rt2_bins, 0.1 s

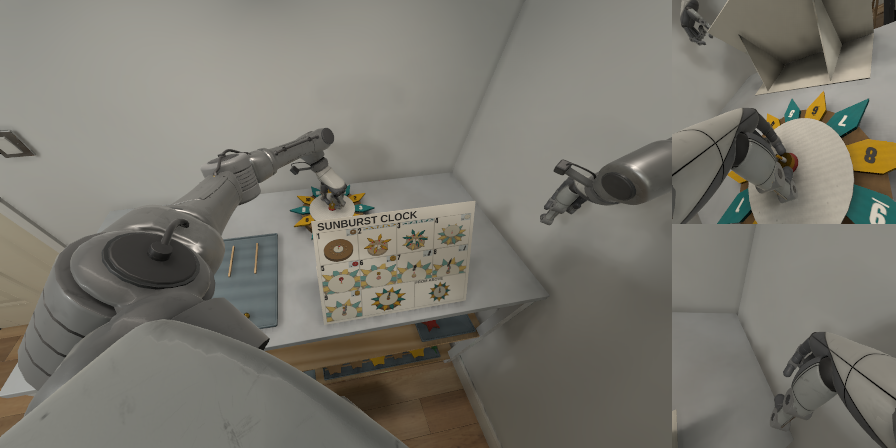R 761 -131 1111, 1 14 -99, 99 -10 0, 17, tips 16 28 122, 18 74 124, 7 47 80, -11 44 72. L 660 440 900, 0 1 -100, -4 100 1, 11, tips 17 -32 122, 18 -69 124, 7 -49 67, -11 -46 60. Base. Head 35 48. Camera 122 46 1547, 54 38 -75, 57 -82 0

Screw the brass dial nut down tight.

0 128 128 128 128 128 128 214 128 128 128 128 128 128 128 128 128 128 128 128 128 128 127 128 129 157 227 128 129 128 128 127 128 128 128 128 128 128 128 128 128 128 128 128
